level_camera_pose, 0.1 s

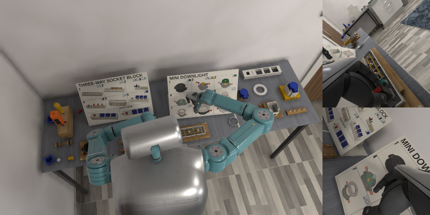R 122 1344 781, 0 100 0, -59 1 81, 22, tips 15 21 125, 15 73 126, 6 44 74. L -22 1437 639, -1 100 0, -98 -1 -18, 13, tips 15 -33 125, 21 -61 125, 5 -61 125. Base. Camera 1498, -4 87 49, 100 4 0
R531836445500600500441501581022t500500500i500500500m500500500 L494859410499600500402499482013t500500500i500500500m500500500 B500500500

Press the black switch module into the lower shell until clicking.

R531836445500600500441501581023i500499500 L494859410499600500402499482000t501485496i499509497m499506498
